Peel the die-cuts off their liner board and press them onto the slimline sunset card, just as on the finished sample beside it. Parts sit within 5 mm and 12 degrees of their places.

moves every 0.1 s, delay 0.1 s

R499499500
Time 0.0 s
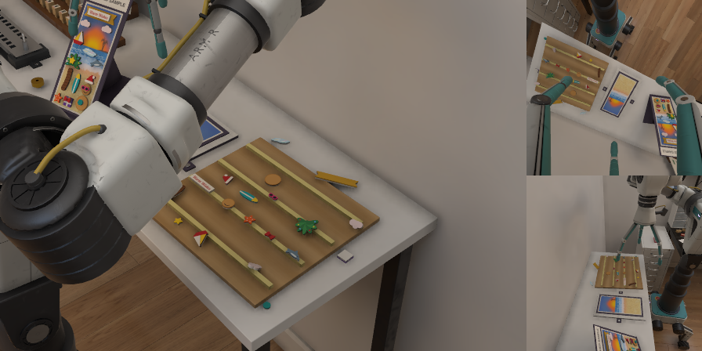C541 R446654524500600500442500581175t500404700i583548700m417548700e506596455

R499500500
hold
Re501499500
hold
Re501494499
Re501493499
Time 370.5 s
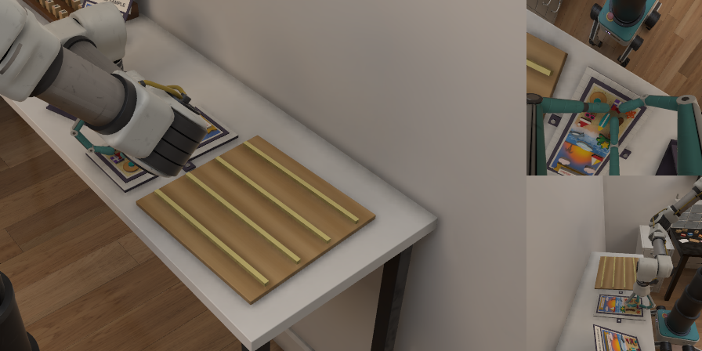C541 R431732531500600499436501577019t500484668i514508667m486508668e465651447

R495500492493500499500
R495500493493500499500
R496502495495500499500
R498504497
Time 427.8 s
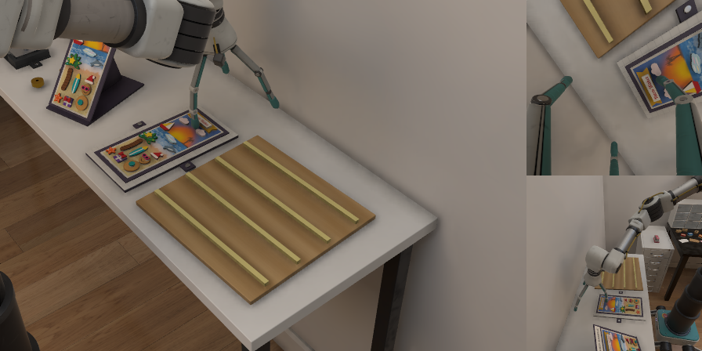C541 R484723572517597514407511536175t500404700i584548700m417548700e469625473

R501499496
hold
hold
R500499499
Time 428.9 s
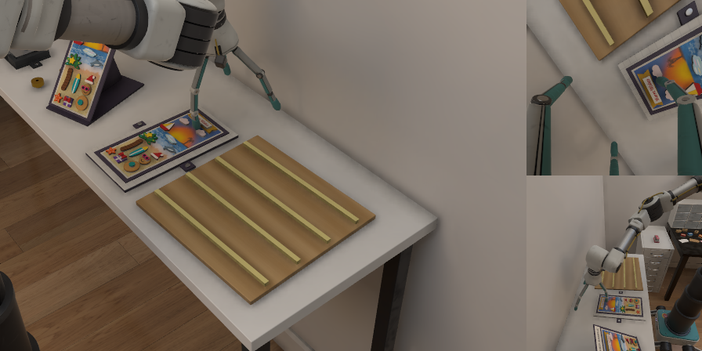C541 R484722571517597514408511537175t500404700i584548699m417548700e470625472

R488485496i501500500
R478488487i499501500
R468492480
R460496475
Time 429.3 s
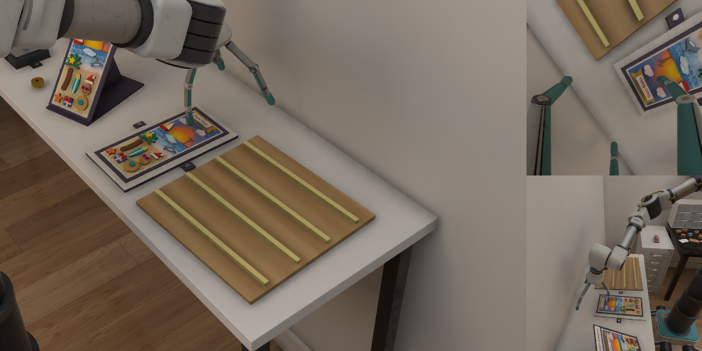C541 R479719568518597514408511536175t500404700i584548699m417548700e474625469

R459499475
R469505481
R482510489
R493512496
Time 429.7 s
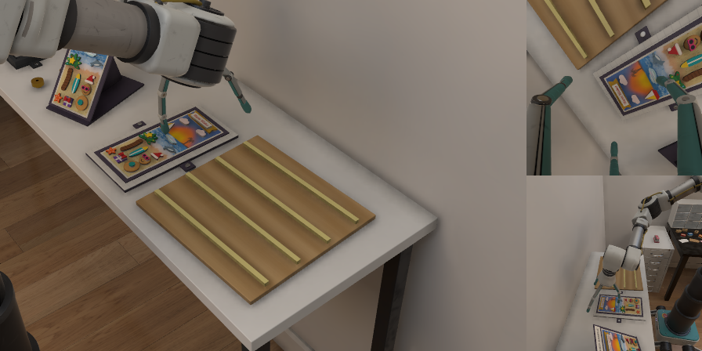C541 R469720562518597515408511536175t500404700i583548699m417548700e476628464

R497511499
R499507501
R501503502
R503500502
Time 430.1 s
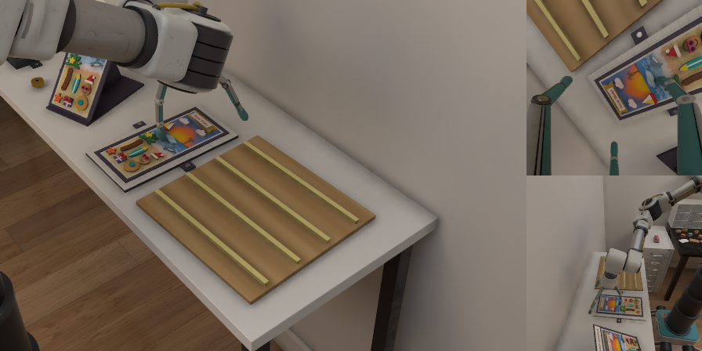C541 R468723562517597514408511536175t500404700i583548699m417548700e474629464

R503499502
hold
hold
hold
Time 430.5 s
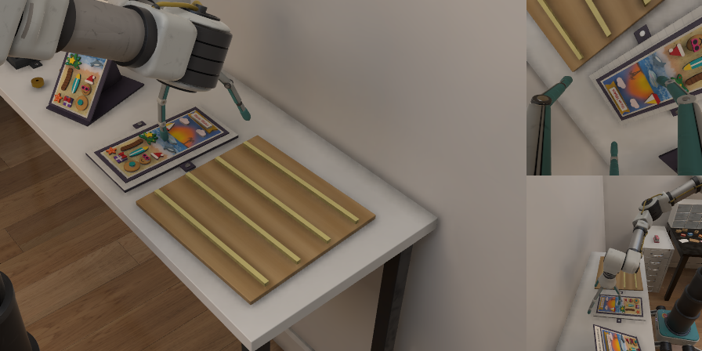C541 R469723562517597514407511536175t500404700i584549699m417548700e474629464

hold
Ri499499501
R498497500
R496495499
R495491497
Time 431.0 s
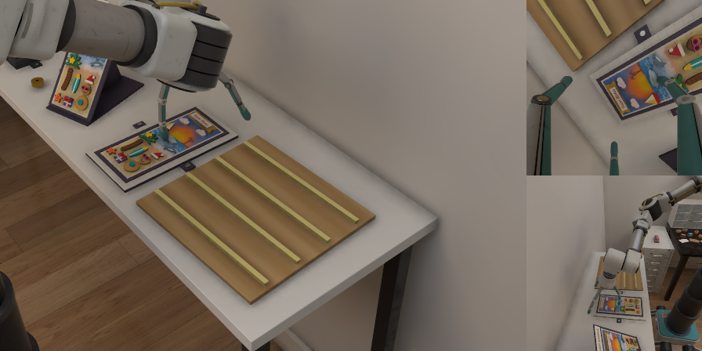C541 R469723562517597514407511536175t500404700i584548699m417548700e474629464

R496487495
R499486486e515494489
R503490472
R504498467
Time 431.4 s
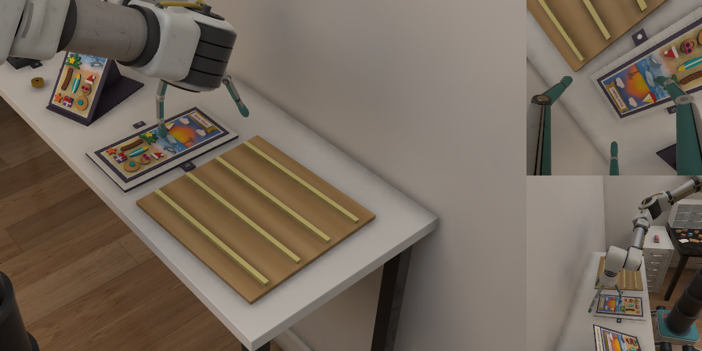C541 R469719560518597514408511536175t500404700i583548700m417548700e479628461

R504507475i501500500
R501511487
R499512496
R498508500
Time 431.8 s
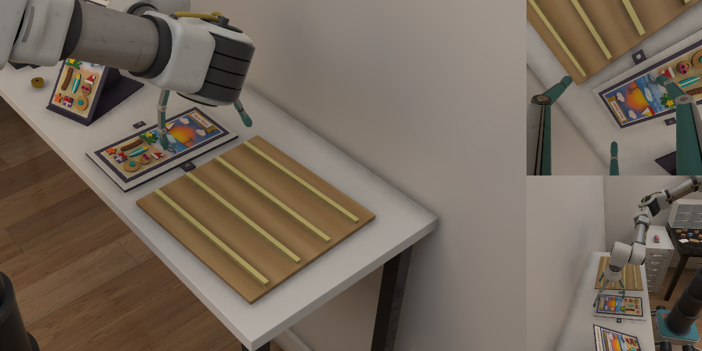C541 R470721552517597515408511536175t500404700i584548700m417548700e481629456

R499504502
R501501504
R502500504
hold
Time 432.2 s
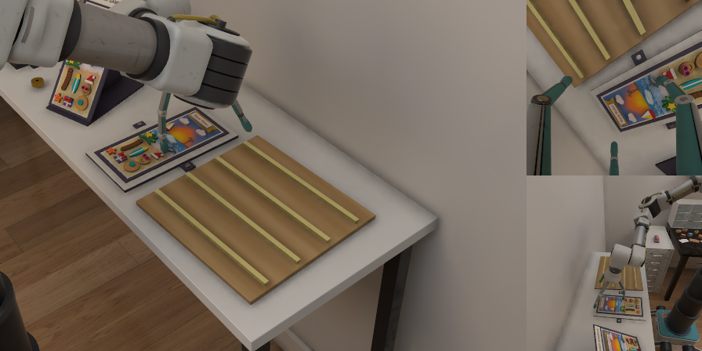C541 R470723552517597514408511536175t500404700i584548700m417548700e481630456

R500499502
hold
hold
hold
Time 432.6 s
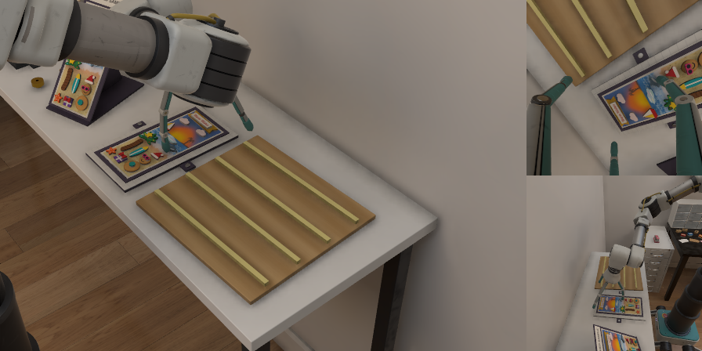C541 R471723553517597514408511536175t500404700i584548700m417548700e480630457

hold
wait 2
R499497500
R499494500
R500492501
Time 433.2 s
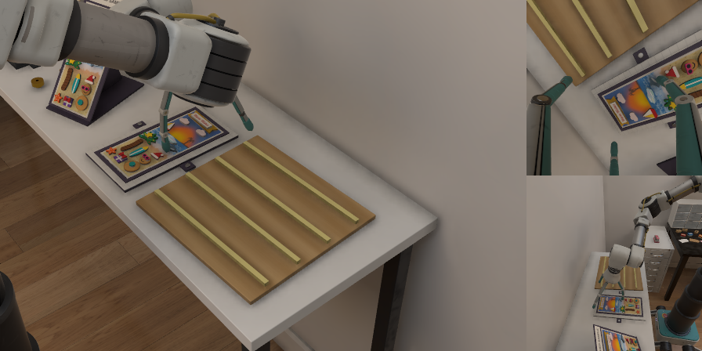C541 R471722553517597514408511536175t500404700i584548700m417548700e481630457

R502493503
R504496504
R504499505
R503501504
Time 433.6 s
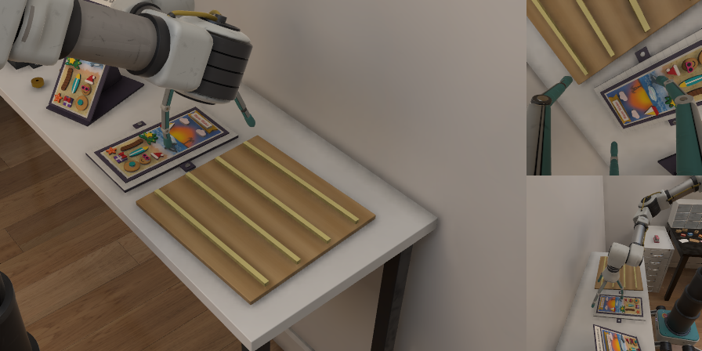C541 R472721554517597514407511536175t500404700i584548700m417548700e481629457

R501502503
R500502502
R499502501
R499502500
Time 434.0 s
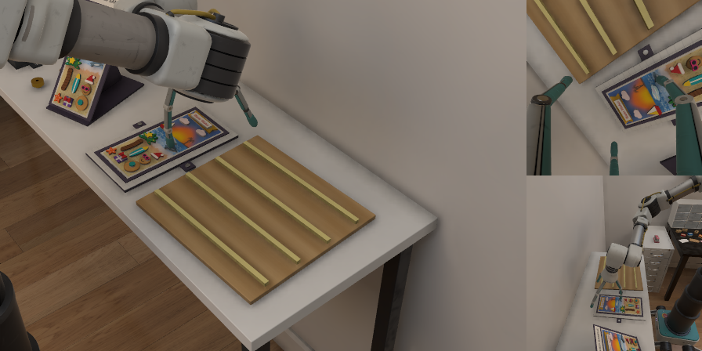C541 R473722555517597514408511536175t500404700i584548700m417548700e480629458

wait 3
R499500500
Ri499500500
hold
R498501500
hold
hold
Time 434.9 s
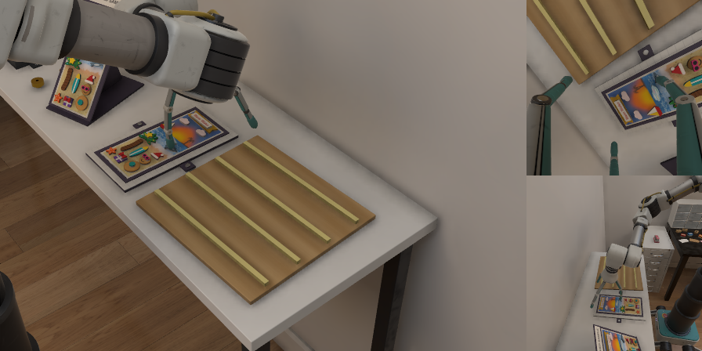C541 R473722555517598514407511536175t500404700i583548700m417548700e480629458

R499501500i500501500
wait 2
R498498500
R498495501
R497489501i500501499
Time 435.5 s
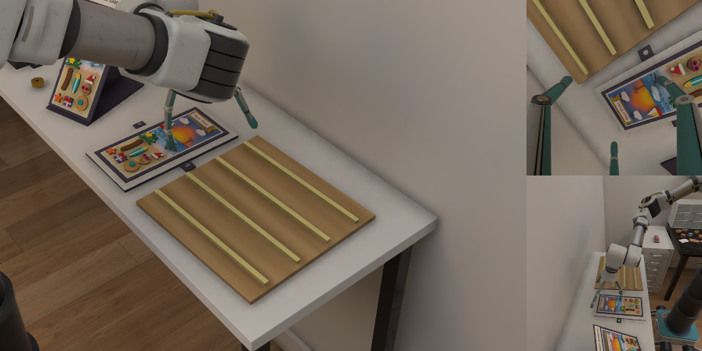C541 R473722555517598514407511536175t500404700i583548700m417548700e480629458

R496485503i500500499
R491487508i500499500
R486493513
R487502512
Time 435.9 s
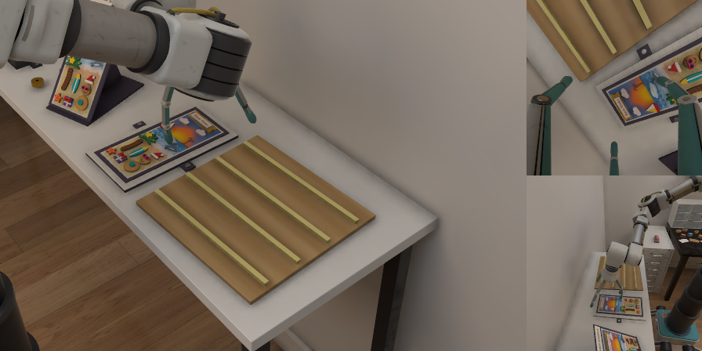C541 R471719556517597514407511536175t500404700i583548699m417548700e480628459

R491509508
R496512503
R498510501
R500506499
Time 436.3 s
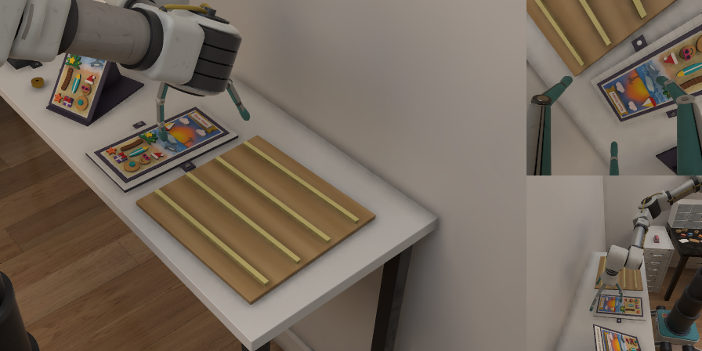C541 R469722559517597514407511536175t500404700i583548699m417548700e477629462

R501503498
R502500498
R502499498
R501499498
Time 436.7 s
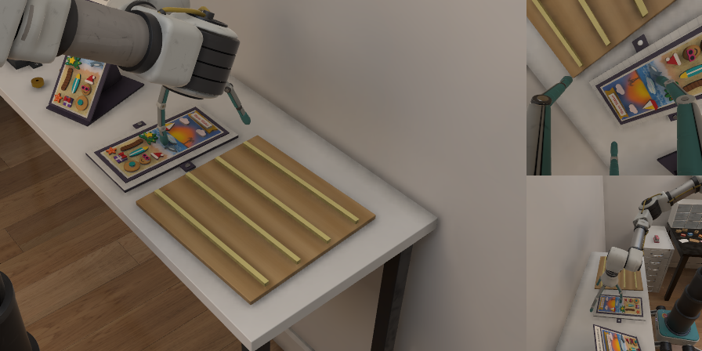C541 R470723558517597514408511536175t500404700i583548699m417548700e477630461

R500499499
hold
Ri501499500
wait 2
R497496501i501498500
R496493502
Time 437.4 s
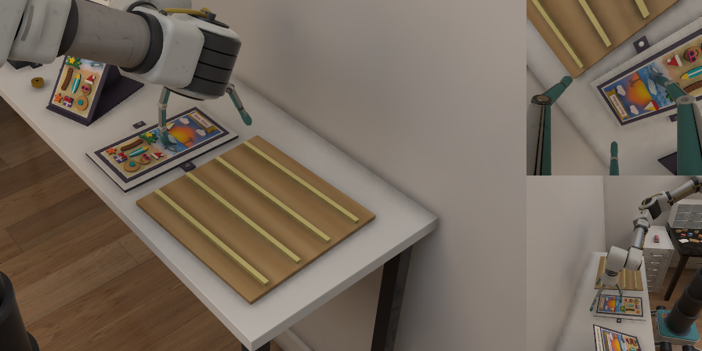C541 R470723558517597514408511537175t500404700i583549699m417548700e477630461

R496488501
R497486497e508491497
R501488485i500501500e514494487
R503494474e518497479
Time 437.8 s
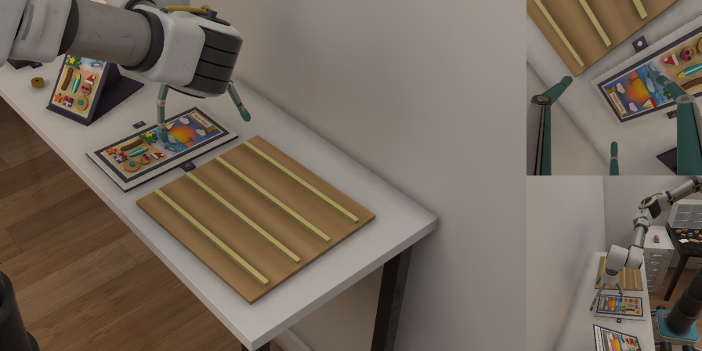C541 R469720558517597514408511536175t500404700i584547699m417548700e479628460

R503503476e513502480
R501509485e505505488
R499512494
R498511498
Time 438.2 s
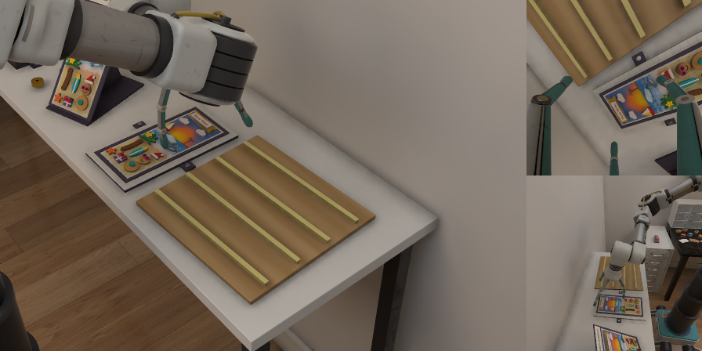C541 R470720551517597515407511536175t500404700i584548699m417548700e482629455

R497507500
R495503500
R495500500
R495499500
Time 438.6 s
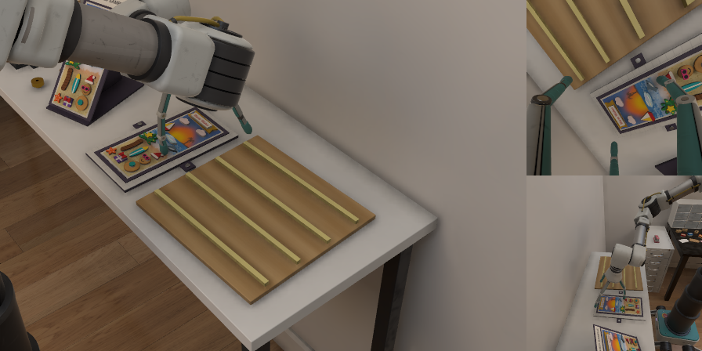C541 R470723551517597514408511536175t500404700i584548699m417548700e481630455

hold
R496499500
hold
hold
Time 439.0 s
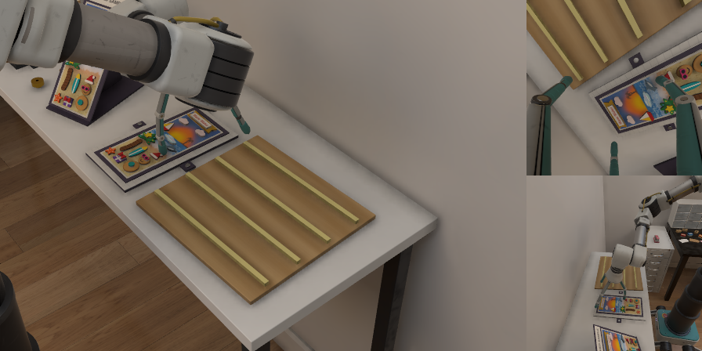C541 R469723551517597514407511536175t500404700i583547700m417548700e481630455

hold
Ri502502499
R499499500i502503499
R500497500
R502495500i503503499
R502490501
R500487501i502501499
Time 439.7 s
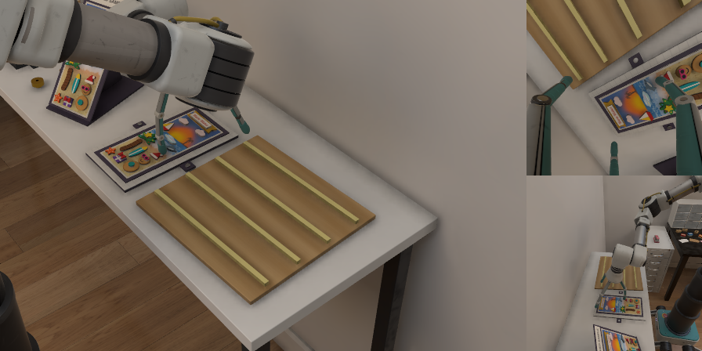C541 R469722551517597514407511536175t500404700i584549700m417548700e482630455

R489486501i499499500
R473491502
R467498502
R474507502
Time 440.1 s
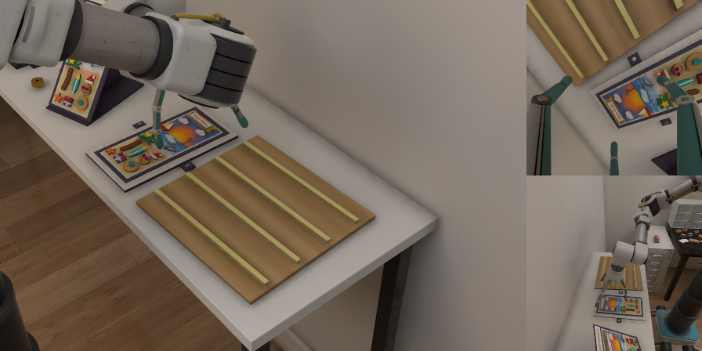C541 R465719551517597514407511536175t500404700i583549699m417548700e481630456

R486511501
R495512500
R497508500
R496504501
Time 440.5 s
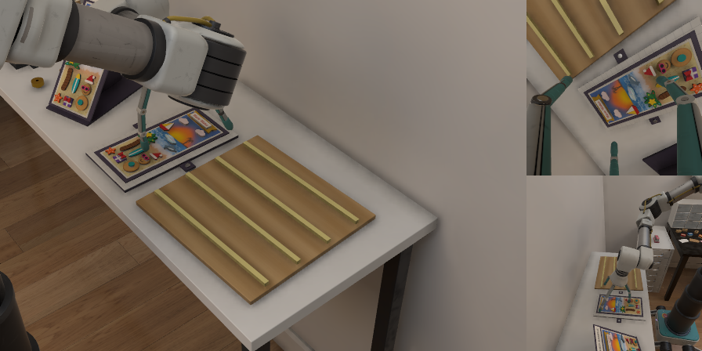C541 R461722551517597514408511536175t500404700i583548699m417548700e479632457

R495501502
R495500502
hold
R497499501
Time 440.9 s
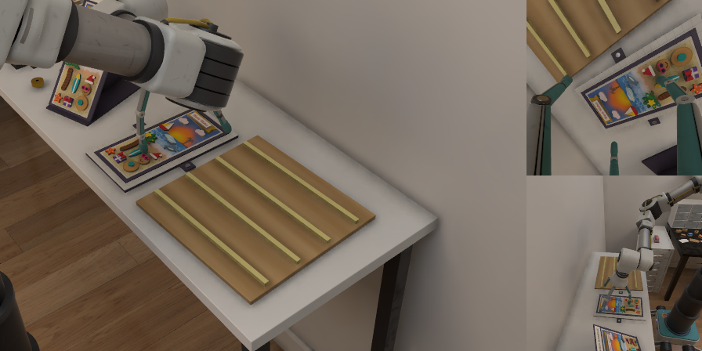C541 R460723552517597514407511536175t500404700i584548699m417548700e478632458

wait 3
Ri500502500
R498500501
hold
Ri500503500
hold
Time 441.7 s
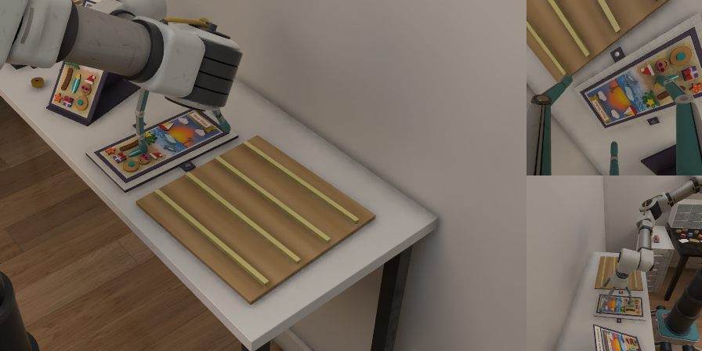C541 R459723552517597514407511536175t500404700i584547700m417548700e478632458

hold
R500496500i499504499
R502493499
R502488499
R501486498i501500500
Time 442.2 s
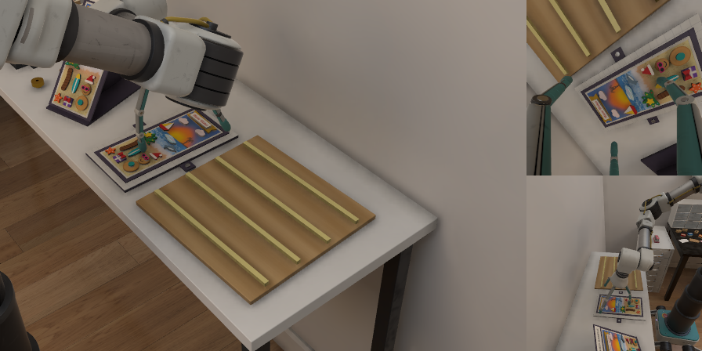C541 R460721552517597514407511536175t500404700i583550699m417548700e478631457

R496488496i501498500
R492493494
R492501495
R495506497
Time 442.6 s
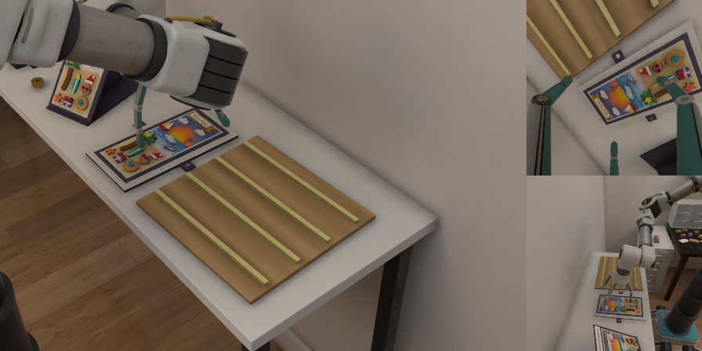C541 R459719550517597514407511536175t500404700i584548699m417548700e479631457

R497508499
R499507500
R500505499
R501502498
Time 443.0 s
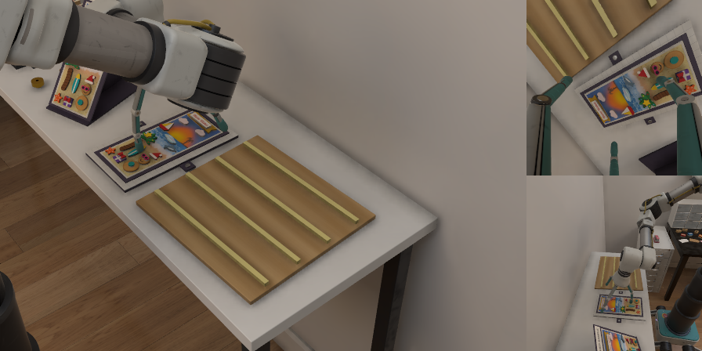C541 R458721550517597514408511536175t500404700i584548699m417548700e479632456

R501500497
R501499497
hold
R500499498
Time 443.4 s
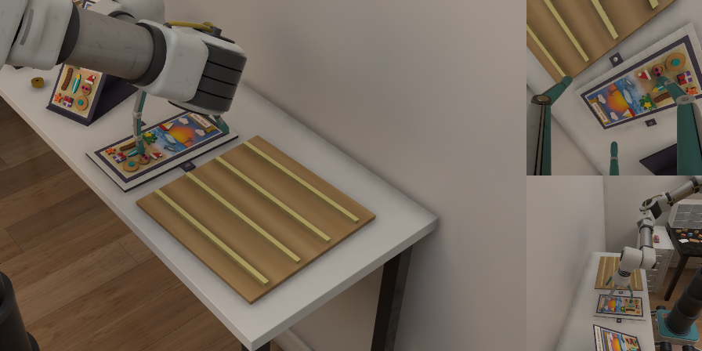C541 R459722549517597514407511536175t500404700i583548699m417548700e479632455

hold
hold
hold
R497497502
R496495503
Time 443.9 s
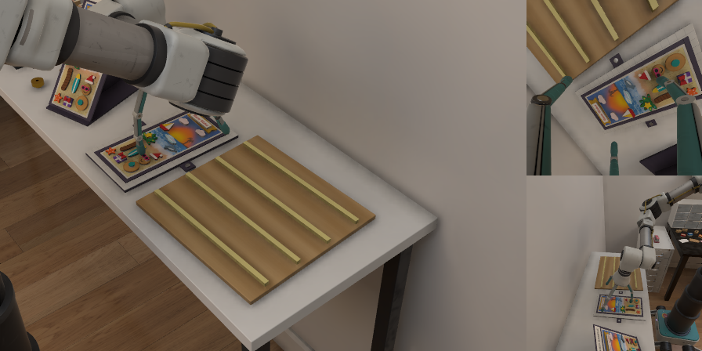C541 R459722549517597514408511536175t500404700i583549699m417548700e479632455

R495491501
R494489496
R490491487e508497492
R486495478
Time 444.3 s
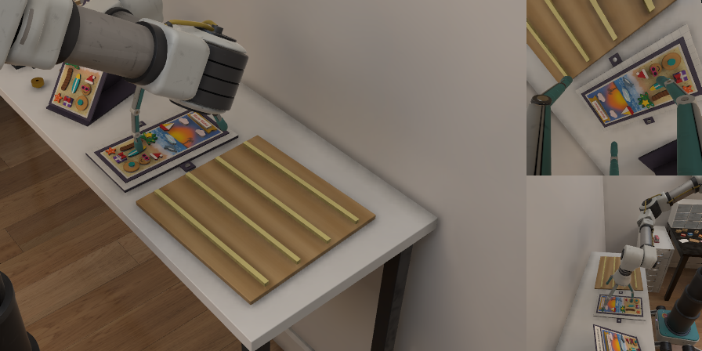C541 R458719548517597514408511536175t500404700i583548699m417548700e480632455

R483498472
R483500470
R487503478
R492507487
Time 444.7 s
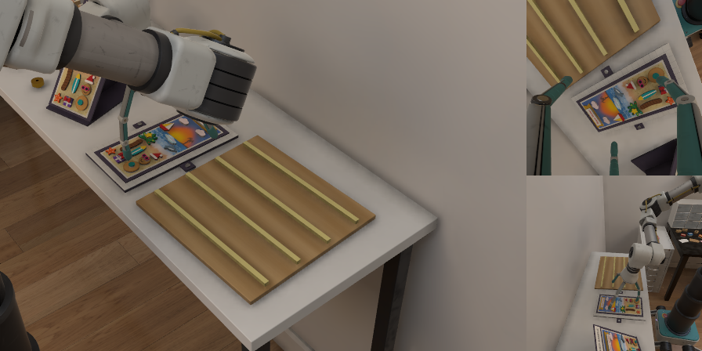C541 R453719539517597515407511536175t500404700i583548699m417548700e483633449

R496508496
R498507499
R499504502
R500502503
